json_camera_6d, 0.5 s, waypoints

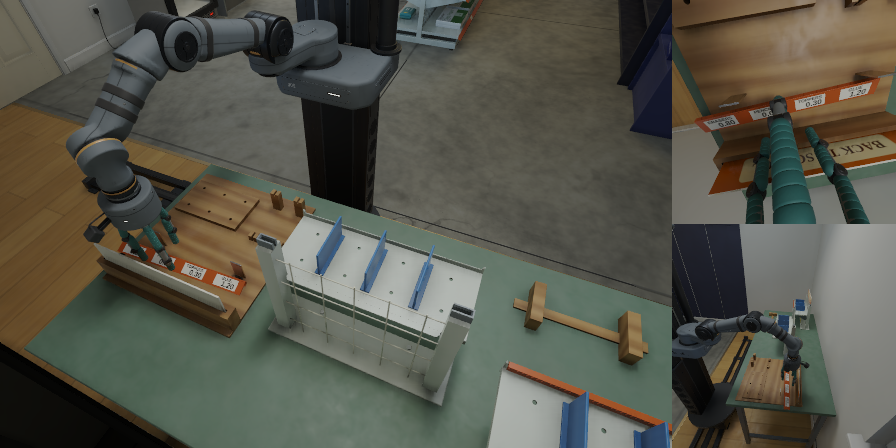R -400 67 890, 3 65 76, 99 -13 7, 72. Base. Camera 768, -3 -66 -75
{"arm": {"position": [-0.400, 0.067, 0.890], "rotation": [-0.143, -0.746, 0.650, 0.989, -0.131, 0.068], "gripper": 0.072}, "base": [0.000, 0.000, 0.000]}

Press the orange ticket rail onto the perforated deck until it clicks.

{"arm": {"position": [-0.400, 0.081, 0.909], "rotation": [-0.145, -0.751, 0.644, 0.989, -0.128, 0.073], "gripper": 0.072}, "base": [0.000, 0.000, 0.001]}
